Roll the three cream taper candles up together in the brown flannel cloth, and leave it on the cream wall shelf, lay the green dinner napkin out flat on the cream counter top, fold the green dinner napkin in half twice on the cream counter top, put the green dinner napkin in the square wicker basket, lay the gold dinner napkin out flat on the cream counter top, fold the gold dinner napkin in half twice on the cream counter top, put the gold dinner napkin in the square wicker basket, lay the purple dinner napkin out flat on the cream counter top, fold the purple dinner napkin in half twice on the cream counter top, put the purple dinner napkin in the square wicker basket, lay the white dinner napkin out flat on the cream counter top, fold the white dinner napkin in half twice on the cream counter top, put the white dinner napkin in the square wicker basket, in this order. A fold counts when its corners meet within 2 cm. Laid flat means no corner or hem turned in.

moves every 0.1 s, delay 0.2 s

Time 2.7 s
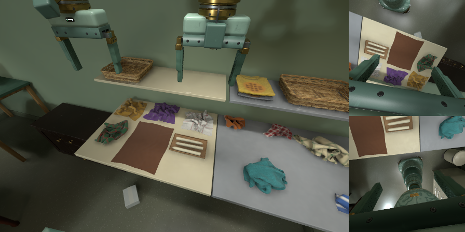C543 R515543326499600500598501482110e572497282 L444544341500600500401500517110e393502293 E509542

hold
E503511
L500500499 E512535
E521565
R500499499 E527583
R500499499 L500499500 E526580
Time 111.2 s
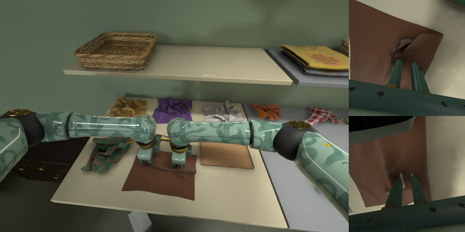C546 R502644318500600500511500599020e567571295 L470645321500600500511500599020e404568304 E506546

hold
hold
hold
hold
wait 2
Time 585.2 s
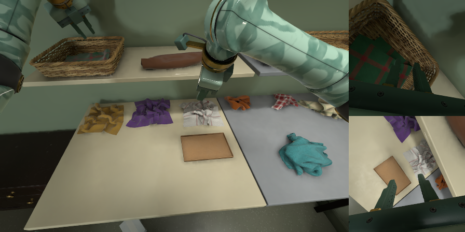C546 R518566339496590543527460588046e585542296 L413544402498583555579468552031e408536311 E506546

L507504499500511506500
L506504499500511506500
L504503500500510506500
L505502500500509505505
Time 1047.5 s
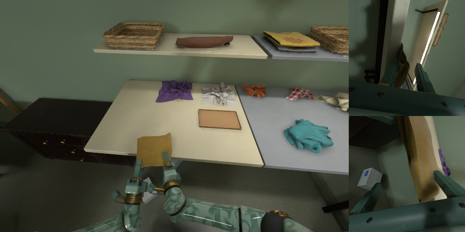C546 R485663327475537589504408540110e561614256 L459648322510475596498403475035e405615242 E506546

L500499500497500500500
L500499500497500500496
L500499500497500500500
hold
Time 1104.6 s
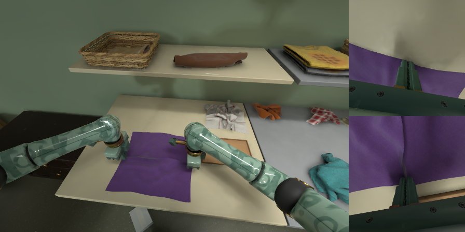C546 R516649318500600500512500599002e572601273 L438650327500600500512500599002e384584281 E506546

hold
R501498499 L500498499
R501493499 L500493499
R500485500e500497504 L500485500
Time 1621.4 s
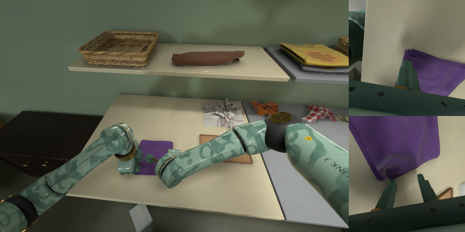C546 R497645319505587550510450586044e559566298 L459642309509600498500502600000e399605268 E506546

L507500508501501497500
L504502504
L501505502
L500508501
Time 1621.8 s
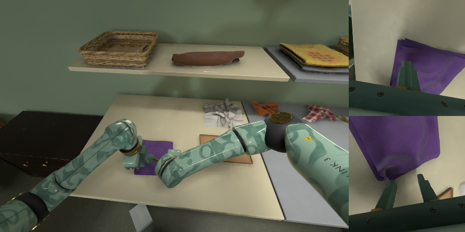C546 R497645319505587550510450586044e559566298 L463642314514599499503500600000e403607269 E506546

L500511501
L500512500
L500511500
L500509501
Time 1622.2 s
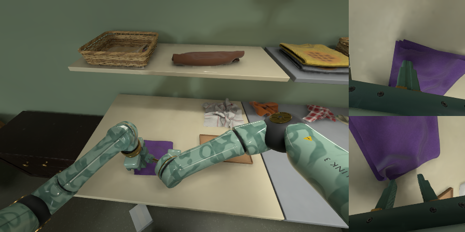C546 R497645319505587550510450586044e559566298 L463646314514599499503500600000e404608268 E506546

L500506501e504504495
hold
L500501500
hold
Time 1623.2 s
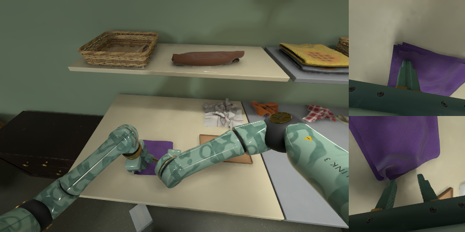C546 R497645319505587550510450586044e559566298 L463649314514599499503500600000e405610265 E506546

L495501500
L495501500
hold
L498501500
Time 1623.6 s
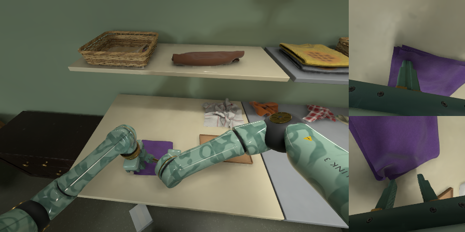C546 R497645319505587550510450586044e559566298 L461649314514599499503500600000e404610265 E506546

hold
hold
R500504500e503511496
Re511529489
R500504500e515542482
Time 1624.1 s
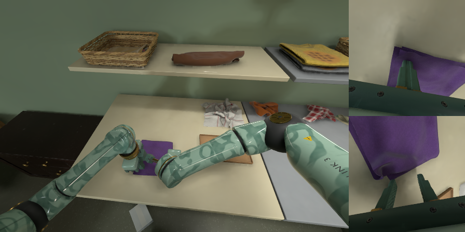C546 R497645319505587550510450586044e559566298 L461649314514599499502500600000e404609264 E506546

R500503500e513546476
Re510545472
Re506544469
R500503500e502542468
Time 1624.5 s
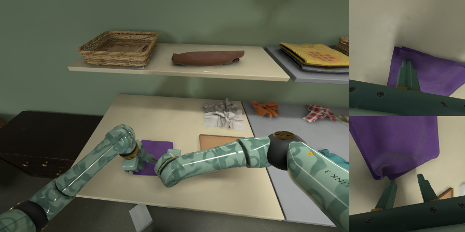C546 R497645318505587549510450586044e564581292 L461649314514599499502500600000e403609264 E506546

Re498538466
R500502501e494535464
R500502501501501500500e490532463
Re487529463
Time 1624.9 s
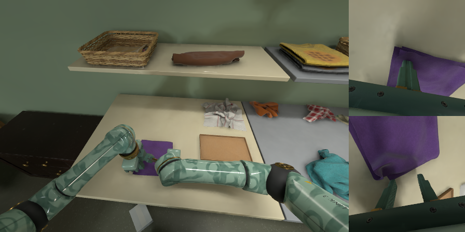C546 R497645318505587549510451586044e565598279 L461649314514599499502500600000e403609264 E506546

Re485526463
R501501500e487518471
R501499499e493509484
R501495498502500499500
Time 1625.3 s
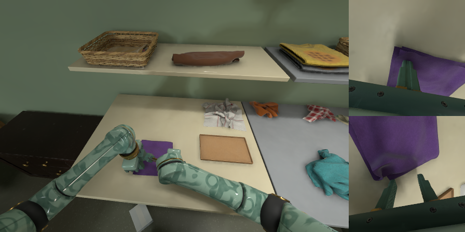C546 R497646319505587549510451586045e559610263 L461649314514599499502500600000e403609264 E506546

R501491497503500500500
R500489495503500500500
R500490494
R498491493502501499500
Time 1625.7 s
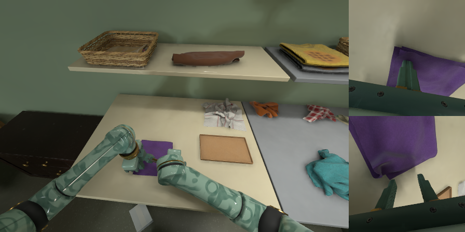C546 R497644318505586551510449585045e557613259 L461649314514599499502500600000e404609264 E506546

R497492491504501499500
R496493489505500500500
R495495488505500500500
R493498489504500499500
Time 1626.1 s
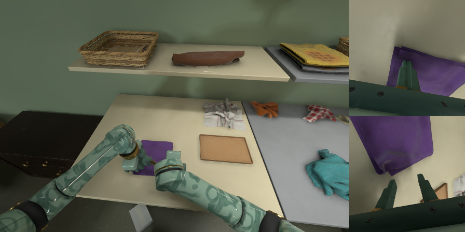C546 R497640314506584554510445583045e556614256 L461649314514599499502500600000e404609264 E506546

R490499490504500499500
R487500492504500500500
R486501493503500500500
R487501494503500499500
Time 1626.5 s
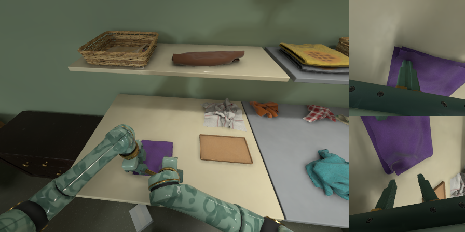C546 R494638310507580560509440579045e554615253 L461649314514599499502500600000e404609264 E506546

R490501496503500500500
R493500498
hold
hold
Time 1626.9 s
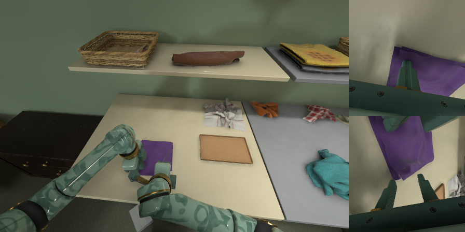C546 R488639307507577564509436576045e551616252 L461649314514599499502500600000e404609264 E506546

hold
hold
R500502500500499501500
R499503501500498502500
R498504502500498502500e508497508
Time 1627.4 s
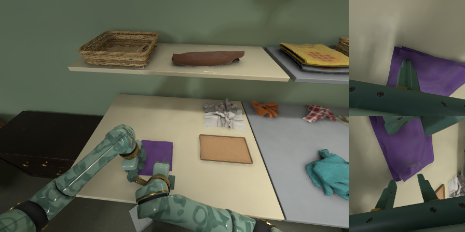C546 R487639307507577564509436576045e550615252 L461649314514599499502500600000e404609264 E506546

R498505503499497503500
R498506503499497504500
R499505503499498503500
R499504504501499502500
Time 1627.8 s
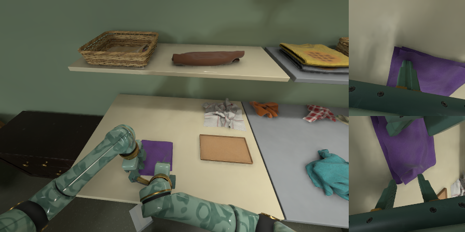C546 R487641308502577564509437577045e553614255 L461649314514599499502500600000e404609264 E506546

R500503505
R501502505501499500500
R501501506501499500500
R500501505502500500500
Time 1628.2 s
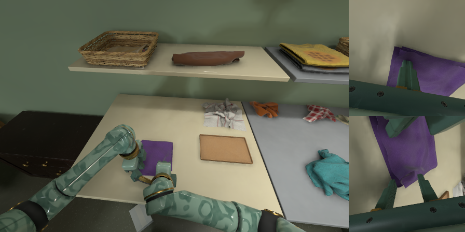C546 R487643310499577564509436576045e556614257 L461649314514599499502500600000e404609264 E506546

R500501504
R501500502501500500500
R503500501
R504500500501500500500
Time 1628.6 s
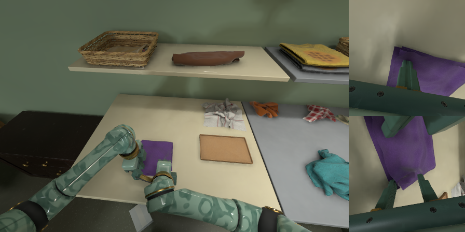C546 R487643312499575566509434575045e556613258 L461649314514599499502500600000e404609264 E506546

R506499500
R507499500501500499500
R507500501
R506500501
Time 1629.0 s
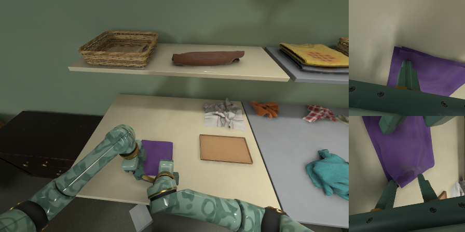C546 R489643312499574567509434574045e558613258 L461649314514599499502500600000e404609264 E506546

R506499501
R506499500
R506500500
R505500501
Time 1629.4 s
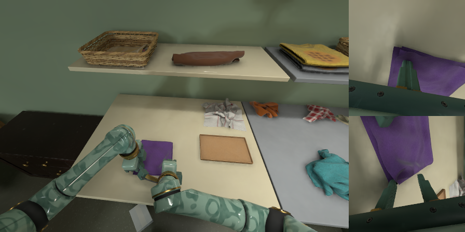C546 R492643313499574567508433574045e561613258 L461649314514599499502500600000e404609264 E506546

R503500501
hold
hold
hold
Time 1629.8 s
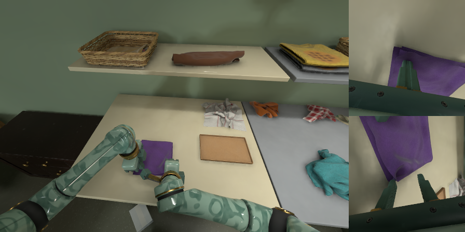C546 R494643313499574567508433574045e563613258 L461649314514599499502500600000e404609264 E506546

R502497498500500501500
R505494497499499502500
R506494496498498502500
R505494496497498503497
R504497497494498505500
R502500498492497507497e514495506
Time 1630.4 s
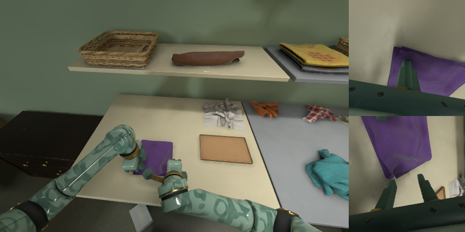C546 R495641312497575566509434575045e565613257 L461649314514599499502500600000e404609264 E506546

R501502499490496509500
R500503498488496510497
R499502498487496511500
R499502497487495512500
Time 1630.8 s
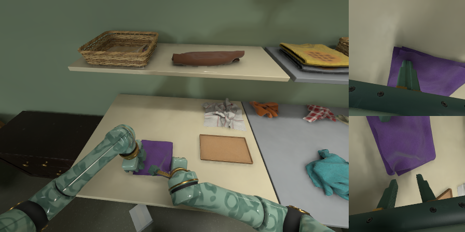C546 R496641311486581557512444582040e571611259 L461649314514599499502500600000e404609264 E506546

R499502497487495512500
R499502498487495512495
R499501498487495511500
R499500498488495511500
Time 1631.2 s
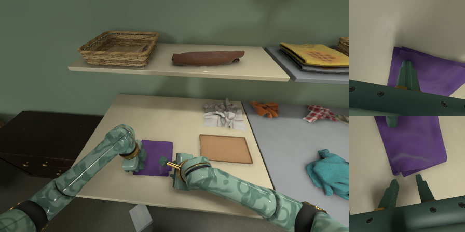C546 R496642310468586540514463592037e578608260 L461649314514599499502500600000e403609264 E506546

R499500498490496509500
R499499498492497507500
R500499499495499504500
R500500500498500502497
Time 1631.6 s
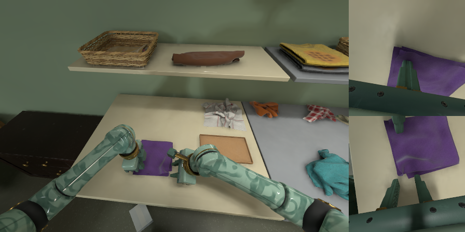C546 R495642309452585522512481598032e583605261 L461649314514599499502500600000e403609264 E506546

hold
hold
hold
hold
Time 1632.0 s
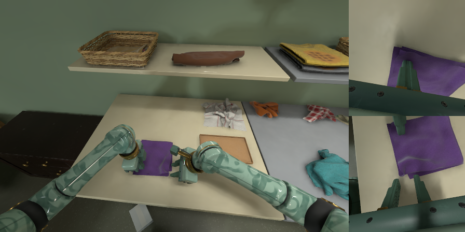C546 R495642309449584518512486598029e584605261 L461649314514599499502500600000e403609264 E506546

R498500499499500497500
R497500499498500494500
R495499500497500491500
R494499500497501490503
R492499501496501489500
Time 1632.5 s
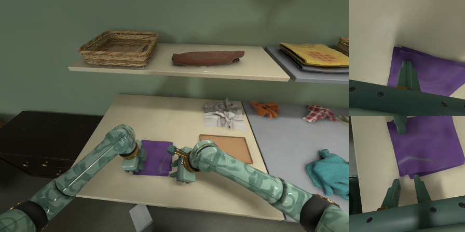C546 R495642309454587516511488599029e583604264 L461649314514599499502500600000e403609264 E506546

R491499501496501488500
R491499500496501488500
R492499500496501489500
R494499500496501490500
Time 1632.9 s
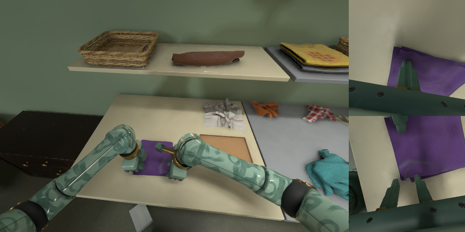C546 R491642309469594511511492599032e574601272 L461649314514599499502500600000e404609264 E506546

R495499500496501490500
R497501500497500492500
R498504500498500495500
R498507500498500496500
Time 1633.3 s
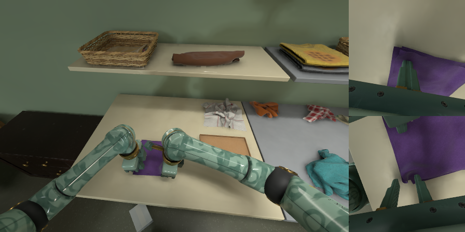C546 R488642309483598506512496599032e565597279 L461649314514599499502500600000e404609264 E506546

R498508500498500496500
R498509500499500497500
R499509500499500497500
R500508500499500497500
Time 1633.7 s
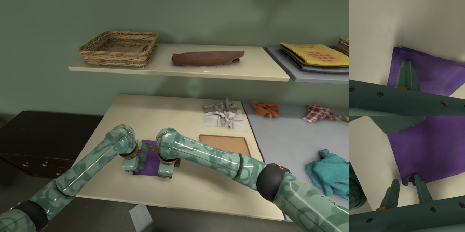C546 R488645309489599503511499599032e560596280 L461649314514599499502500600000e404609264 E506546

R500505500499500498500
hold
hold
hold
